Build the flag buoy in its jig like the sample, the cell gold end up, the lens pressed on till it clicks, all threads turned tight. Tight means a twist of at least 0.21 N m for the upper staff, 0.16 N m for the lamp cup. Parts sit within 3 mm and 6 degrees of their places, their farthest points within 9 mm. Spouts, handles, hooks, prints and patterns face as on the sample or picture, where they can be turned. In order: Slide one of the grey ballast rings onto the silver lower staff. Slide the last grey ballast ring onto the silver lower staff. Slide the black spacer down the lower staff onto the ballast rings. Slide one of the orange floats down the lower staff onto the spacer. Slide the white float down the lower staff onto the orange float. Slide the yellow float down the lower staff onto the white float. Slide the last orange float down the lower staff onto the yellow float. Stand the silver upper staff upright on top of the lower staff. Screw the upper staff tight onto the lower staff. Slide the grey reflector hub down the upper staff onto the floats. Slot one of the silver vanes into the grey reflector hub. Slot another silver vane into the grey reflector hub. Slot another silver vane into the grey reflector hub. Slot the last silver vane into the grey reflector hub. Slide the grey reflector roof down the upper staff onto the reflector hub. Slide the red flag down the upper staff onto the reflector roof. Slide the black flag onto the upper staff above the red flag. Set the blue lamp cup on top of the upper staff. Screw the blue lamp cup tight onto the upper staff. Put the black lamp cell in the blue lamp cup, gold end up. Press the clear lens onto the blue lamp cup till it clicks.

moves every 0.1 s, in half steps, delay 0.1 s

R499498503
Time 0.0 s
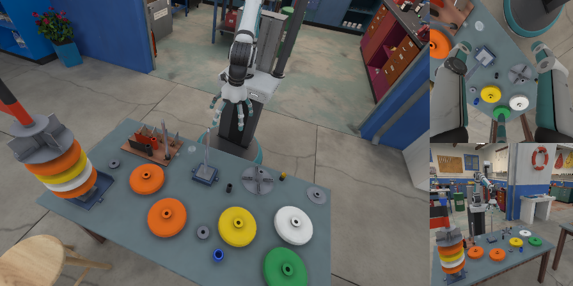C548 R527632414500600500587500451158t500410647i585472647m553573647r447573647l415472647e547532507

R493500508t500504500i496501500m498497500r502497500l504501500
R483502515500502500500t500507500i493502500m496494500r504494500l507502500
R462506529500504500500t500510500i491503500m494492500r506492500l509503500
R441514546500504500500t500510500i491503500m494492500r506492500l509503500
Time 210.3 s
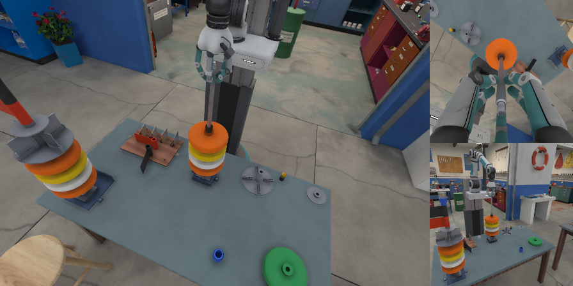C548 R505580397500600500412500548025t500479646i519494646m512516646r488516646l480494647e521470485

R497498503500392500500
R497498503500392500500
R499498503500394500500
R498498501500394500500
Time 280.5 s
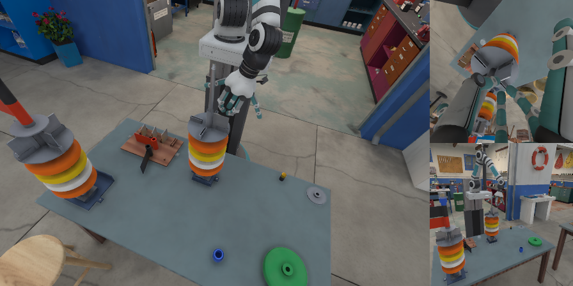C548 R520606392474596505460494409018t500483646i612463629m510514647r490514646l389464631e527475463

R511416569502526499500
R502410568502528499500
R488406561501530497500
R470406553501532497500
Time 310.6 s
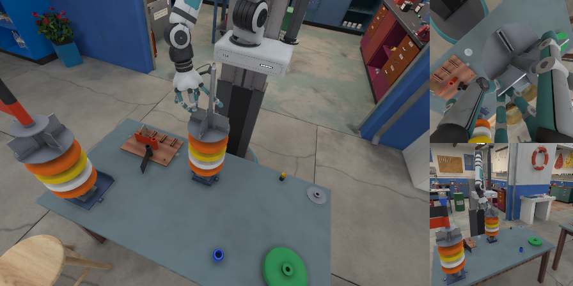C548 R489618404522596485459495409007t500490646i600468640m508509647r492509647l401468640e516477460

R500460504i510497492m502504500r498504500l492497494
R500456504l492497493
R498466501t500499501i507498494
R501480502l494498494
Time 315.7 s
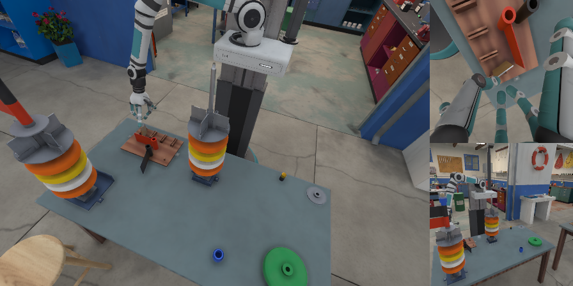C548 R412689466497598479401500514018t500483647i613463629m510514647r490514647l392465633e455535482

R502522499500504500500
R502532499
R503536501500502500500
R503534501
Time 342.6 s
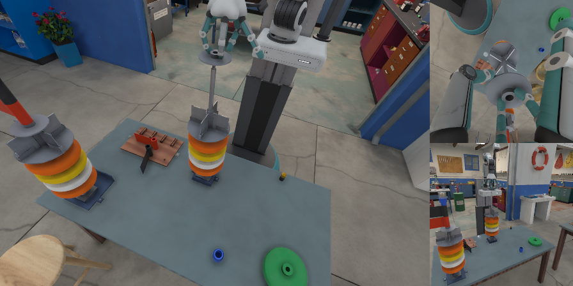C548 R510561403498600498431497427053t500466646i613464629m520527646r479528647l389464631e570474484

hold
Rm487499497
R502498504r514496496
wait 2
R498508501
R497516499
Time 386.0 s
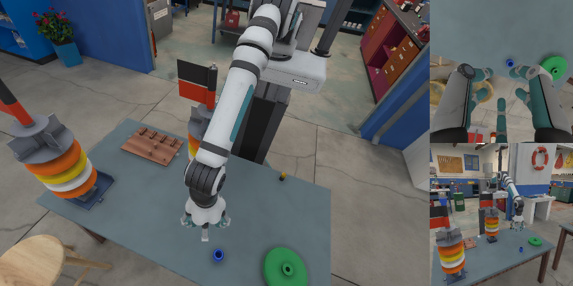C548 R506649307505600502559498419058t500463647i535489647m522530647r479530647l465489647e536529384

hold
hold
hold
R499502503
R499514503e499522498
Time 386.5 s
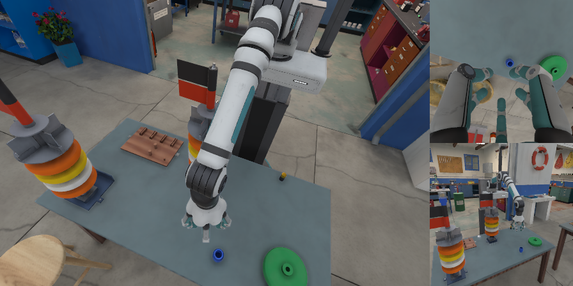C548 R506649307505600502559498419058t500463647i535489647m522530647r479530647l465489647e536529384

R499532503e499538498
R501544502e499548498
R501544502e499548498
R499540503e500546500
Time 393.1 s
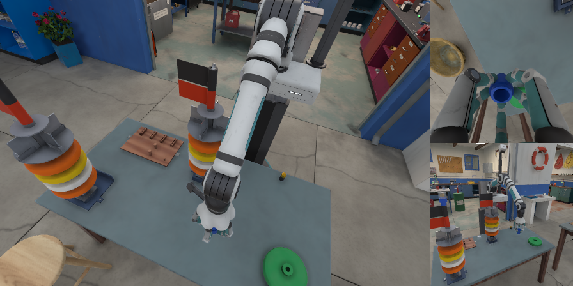C548 R511653307500600500600500495035t500474646i525492645m515521646r485520645l474492646e541532386

R486424512502480499500
R490448508500486500500
R494468507500492500500
R498482505
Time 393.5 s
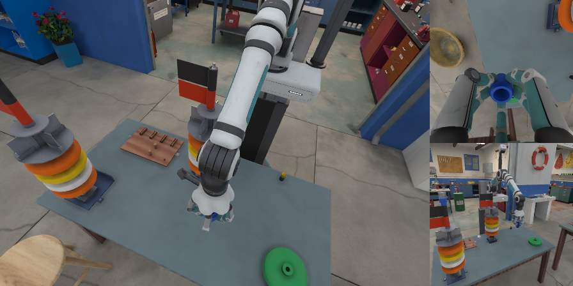C548 R508636309500600500599500510035t500474646i525492646m516521646r485521645l474492646e541522392

hold
R499496503
Ri479504489m486484489
R499496503500498500500
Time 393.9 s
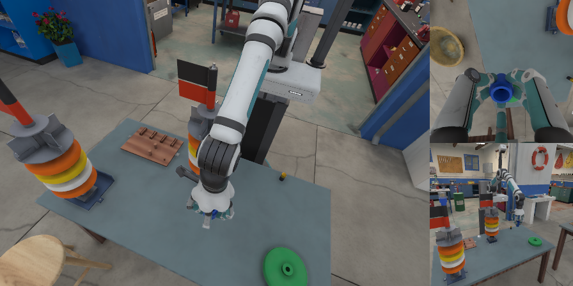C548 R508635310500600500599500511035t500474646i525492646m516521646r485521645l474492646e541522392

hold
hold
R499494503
R499484503e499488498
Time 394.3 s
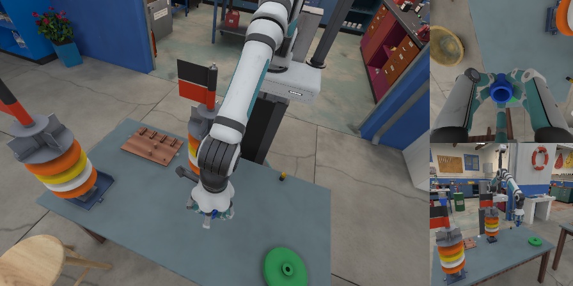C548 R508635310500600500599500512035t500474646i525492646m516521646r485521645l474492646e541522392

R499468503e499472498
R499452503e499460498
R500444504e501456502
R499450503l521505489e500460500
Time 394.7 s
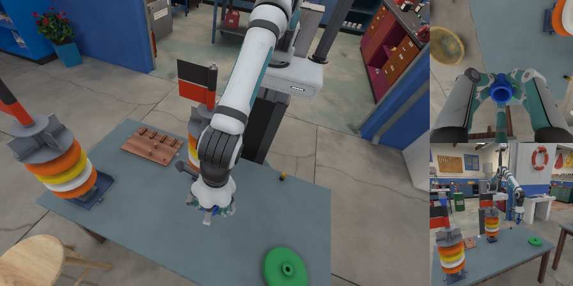C548 R508627310500600500599500512035t500474646i525492646m516521646r485521645l474492646e541516392

R499456503e499462498
R499458503e498462496
R499456503e499460498
R499458503e499462498
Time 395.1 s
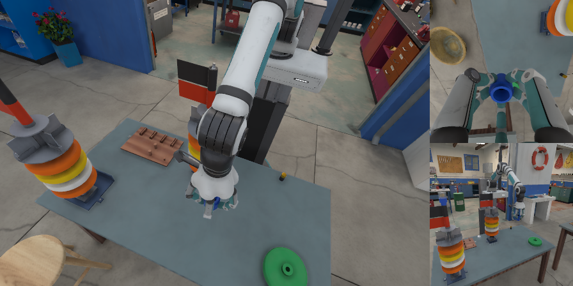C548 R508618310500600500599500512035t500474646i525492646m515521646r485520645l474491646e541507392

R499458503e499462498
R499464503e498464496
R499478503e498476494
hold
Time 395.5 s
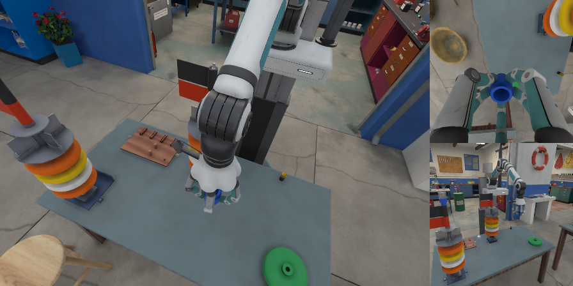C548 R508610309500600500599500512035t500474646i525492646m515521646r485520645l474491646e541498392

hold
hold
hold
hold
B496498500
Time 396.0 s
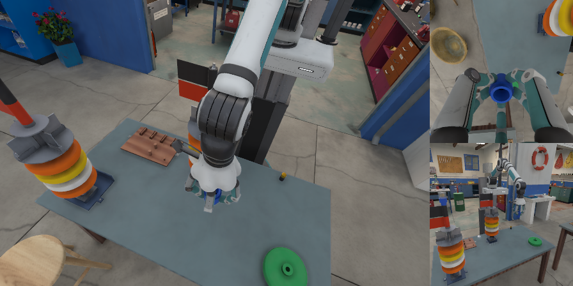C548 R508610309500600500599500512035t500474646i525492646m515521646r485520645l474491646e541497392

B486495500
R500496506 B473490500
B460486500
B450482500
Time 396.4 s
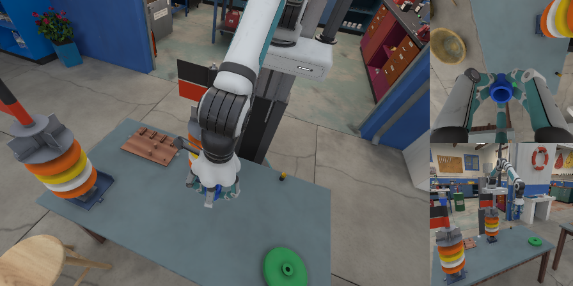C548 R508611314500600501599500512035t500474646i525492646m515521646r485520645l474491646e541496398

B444479500
B442478500
B443479500
B448481500
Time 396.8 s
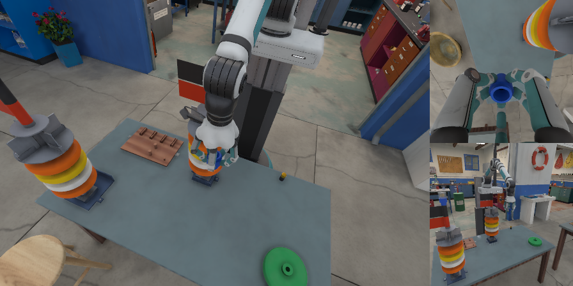C548 R508610343500600500599500512035t500474646i525492646m515521646r485520645l474491646e542497429

B456484500
B467488500
B480493500
hold
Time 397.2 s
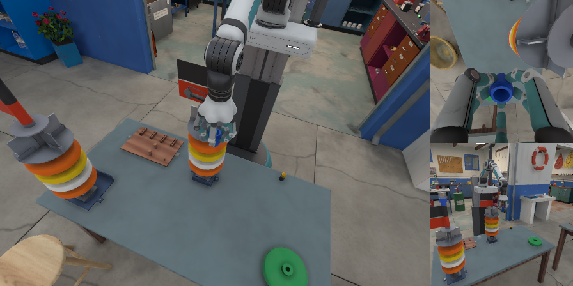C548 R509610361500600500599500512035t500474646i525492646m515521646r485520645l474491646e542497442

hold
hold
Rt500515492i478503489m485485489r512485490l520505490
hold
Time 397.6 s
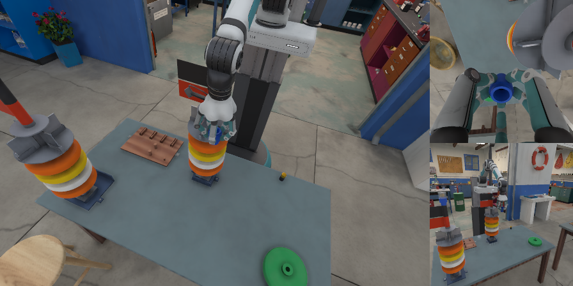C548 R509610361500600500599500512035t500474646i525492646m515521646r485520645l474491646e542497444

hold
hold
hold
R499484507500496500500
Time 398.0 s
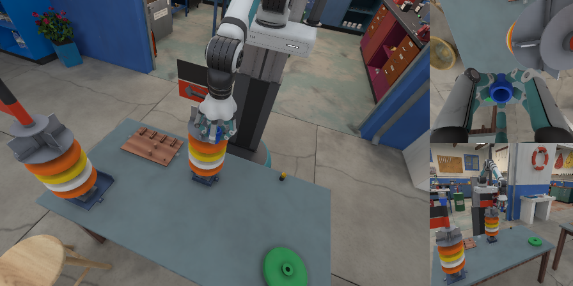C548 R509610362500600500599500512035t500474646i525492646m515521646r485520645l474491646e542497444

R497466514500490500500
R495436526500484500500
R495414535500476500500
R494396537500472500500
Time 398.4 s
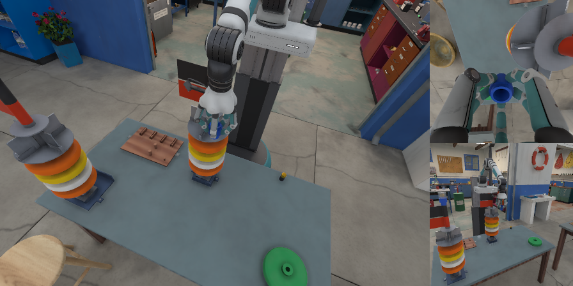C548 R509603364500600501598500519035t500474646i525492646m515521646r485520645l474491646e543492448

R493392540500470500500
R493390540500470500500
R493392542500468500500
R492392544502468499500
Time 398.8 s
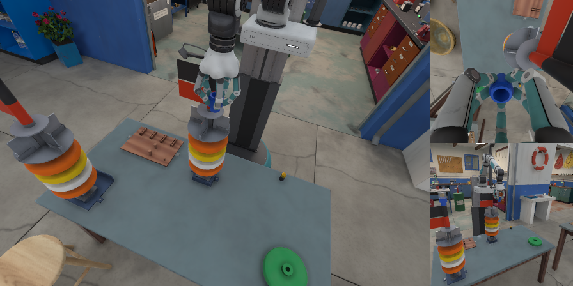C548 R507581372500600500592500539035t500474646i525492646m515521646r485520645l474491646e546479459

R492396549502470499500
R492410560500470500500
R492428570500468500500
R492458570500474500500
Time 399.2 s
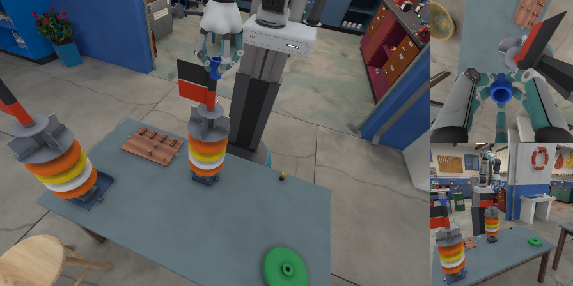C548 R506560382500600500581500559035t500474646i525492646m515521646r485520645l474491646e550470471

R493484561502480499500
R496498543502488499500m486484490
R497500525500492500500
R499500513
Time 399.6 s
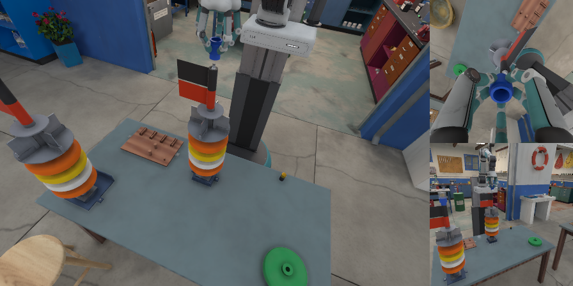C548 R505555395500600500570500571035t500474646i525492646m515521646r485520645l474491646e552465481

R499498509
hold
hold
hold
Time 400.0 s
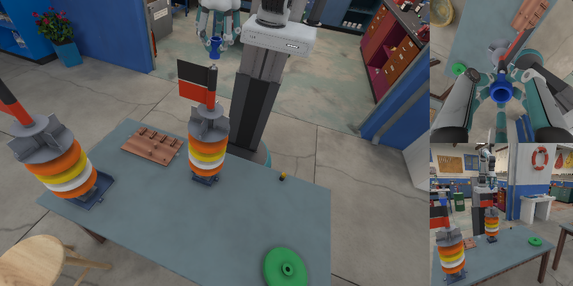C548 R505555396500600500569500572035t500474646i525492646m515521646r485520645l474491646e553464482

R499498503
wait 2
R500502504
R500508504
R500512504502500499500
R500512504
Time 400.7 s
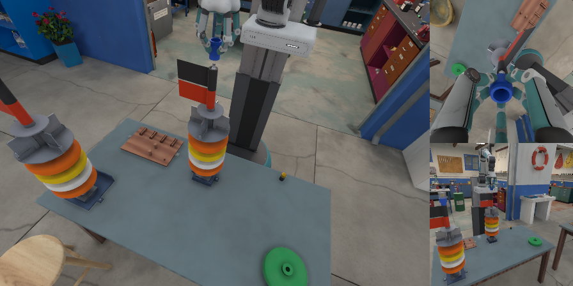C548 R505556396500600500569500572035t500474646i525492646m515521646r485520645l474491646e553464482

R500510504
R500508504
R500504504
hold
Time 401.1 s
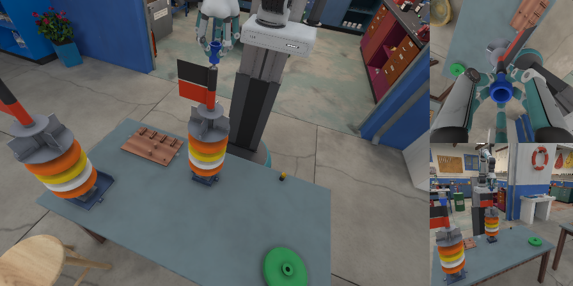C548 R505559397500600501569499572035t500474646i525492646m515521646r485520645l474491646e552464481

R501500502
hold
hold
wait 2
R500502504
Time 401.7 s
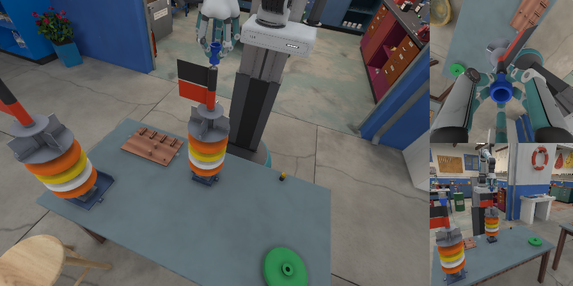C548 R505559397500600501569499572035t500474646i525492646m515521646r485520645l474491646e552464481

R498506505
R498508505i478502489r513485491l520506490
R500508504
R501510502
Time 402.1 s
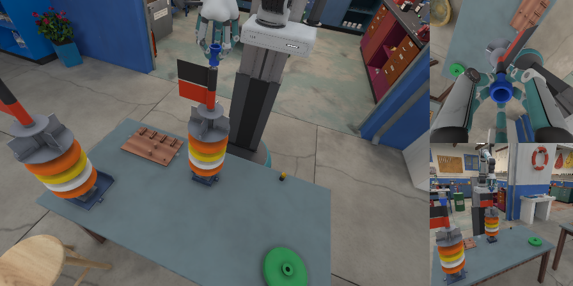C548 R505561397500600501569499572035t500474646i525491646m515521646r485520646l474491646e552465481

R501508502
R499506503
hold
hold
hold
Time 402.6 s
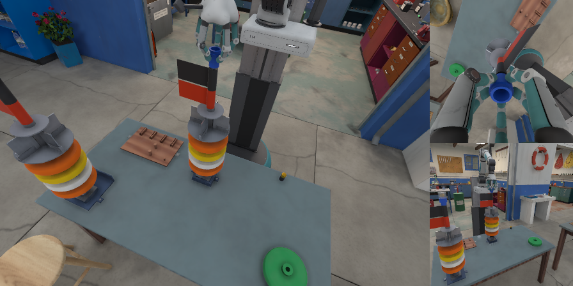C548 R505562397500600501569499572035t500474646i525491646m515521646r485521646l474492646e552465480

hold
R500502504501544502500t500513494i481501490m488486491r511487492l517504492
R500502504499588503500t500511495i483500492m490489493r509490494l515503494
R500502504498606501500t500510495i485500493m490490493r508491494l513503494
R499502503498608501500t500510496i486500494m491491495r507492496l512502495
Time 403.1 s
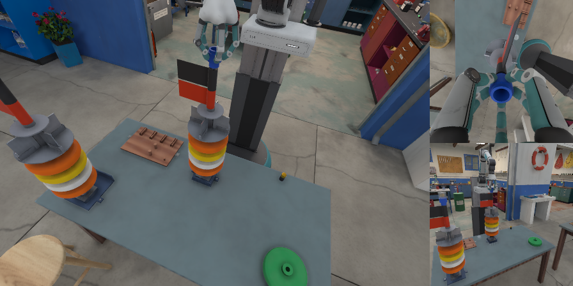C548 R505562397499600500592501540036t500474646i525491646m516521646r485521646l474491646e552465480

R499502503500608500500t500510496m491492495
R499502503500608500500t500509496i487501494m492493495r507493496l511502495
R499502503500610500500i487501495
R500502504500610500500m492493496r506493496l512502495
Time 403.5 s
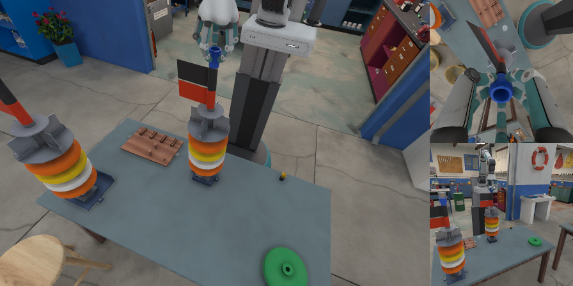C548 R505562397499600500593501463036t500474646i525491646m516521646r485521646l474491646e552465480

R500502504500608500500i488501495
R500502504501608502500
R500502504501610502500
R500502504498610501500
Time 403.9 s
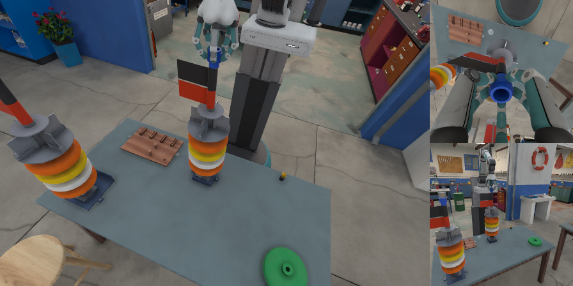C548 R505562397499600501539501408036t500474646i525491646m516521646r485521646l474491646e552465480

R500502504498608501500
R500502504500608500500
R500502504500610500500
R500502504500610500500
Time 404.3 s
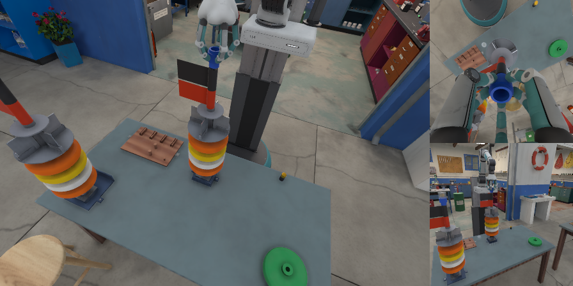C548 R505562397499600501462500407036t500474646i525491646m516521646r485521646l474491646e552465480

R500502504501608502500
R500502504501608502500
R500502504498610501500
R500502504498610501500
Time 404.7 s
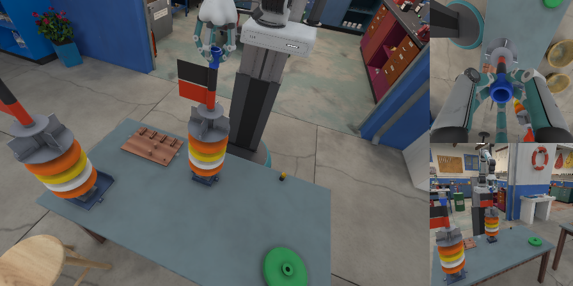C548 R505562397499600501408500461036t500474646i525491646m516521646r485521646l474491646e552465480

R500502504500608500500
R499502503500608500500
R500502504500610500500
R500502504500610500500
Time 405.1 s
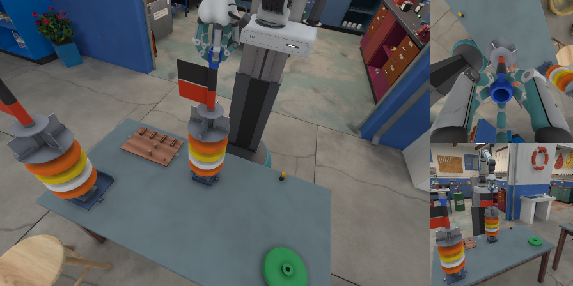C548 R505562397500600501412499547036t500474646i525491646m516521646r485521646l474491646e552465480

R500502504501608502500
R500502504501608502500
R500502504498608501500
R499502503498610501500
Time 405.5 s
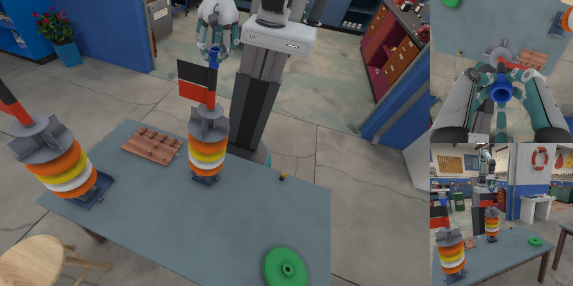C548 R505562397499600501462499592036t500474646i525491646m516521646r485521646l474491646e552465480

R499502503500610500500t500508497i489501496m492494496r505492497l511501496
R499502503500582500500t500504498i495501498m496497498r502496498l505501498
R500502504500540500500t500499500i499500500m500499500r501500500l500501500
Ri500499500m501500500r500501500l499500500
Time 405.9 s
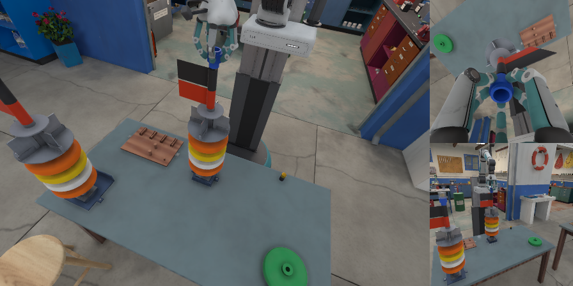C548 R505562397500600500526500597037t500474646i526491646m516522646r484521646l473491646e552465480

Ri501499500m501501500
Rt500499500r500501500l499499500
Rt500498500i501499500m501502500r499501500l499499500
Rt500495500i504498500m502504500r497504500l496498500
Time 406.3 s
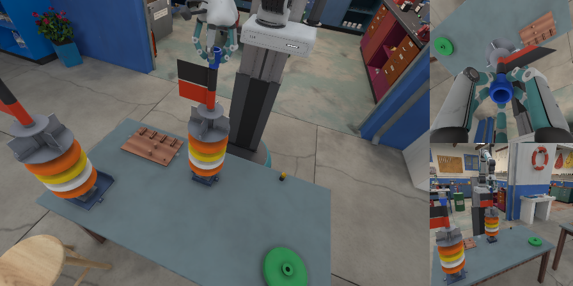C548 R505563397500600501528499596041t500471646i527490646m517523646r484523646l471491646e552465480

R499498503t500496500i504499500m502503500r498503500
Rm502503500r498503500l498499500
R499498503500480500500t500499500r498502500l499500500
R499498503500440500500t500499500i501500500
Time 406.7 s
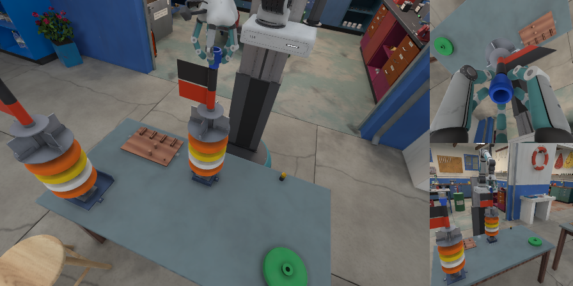C548 R505563397500600501526499596049t500467646i531489646m519526646r482526646l469489646e552465480

R499498503500406500500
R502498504500394500500
R502500504500392500500
R499500503501392497500
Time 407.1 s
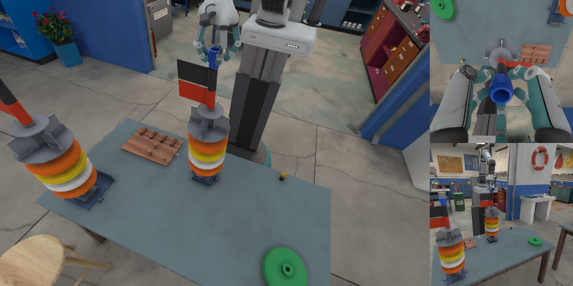C548 R505563397499600501452499588051t500467646i531489646m520527646r480527646l468489646e552465480

R499498503501392497500i501500500
R499498503500392500500
R500498504500392500500
R500498504499392498500
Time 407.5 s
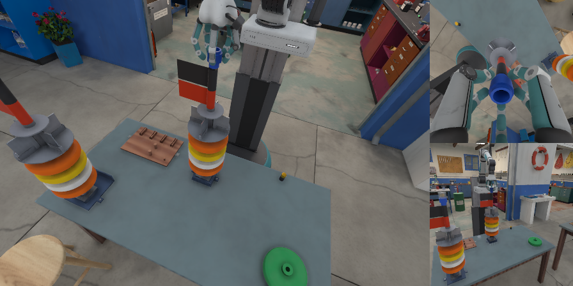C548 R505563397499600501407499537051t500467646i532489646m520527646r480527646l468489646e552465480

R499498503499392498500
R499498503500392500500
R499498503500394500500
R499498503500394500500
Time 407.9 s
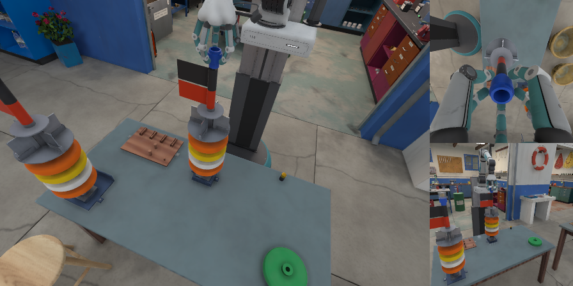C548 R505563397499600500409500459051t500467646i532489646m520527646r480527646l468489646e552465480

R499500503500392500500
R499500503502392499500
R501498502502392499500
R501498502500392500500
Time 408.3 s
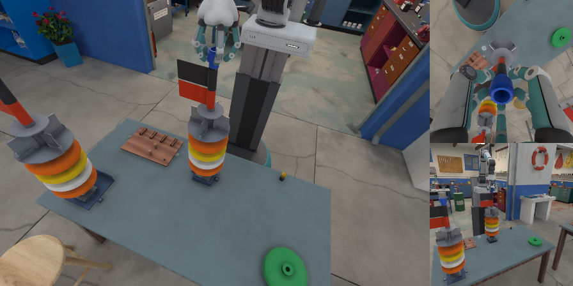C548 R505563397500600501464500407051t500467646i532489646m520527646r480527646l468489646e552465480

R500498504499392498500
R500498504500392500500
R499498503500392500500
R499498503500392500500
